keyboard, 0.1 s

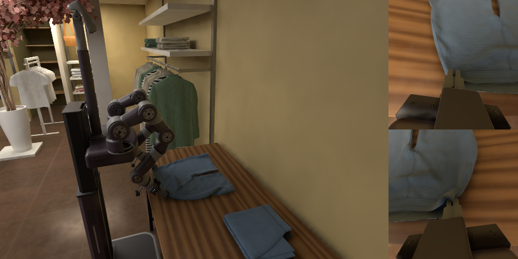R -182 840 1125, 61 74 29, 42 1 -91, 3. L -289 840 1441, 66 74 15, 23 0 -97, 5. Base. Camera 877, 0 36 93, 100 1 0

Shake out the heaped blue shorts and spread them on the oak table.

R> f1 z2 L> x5
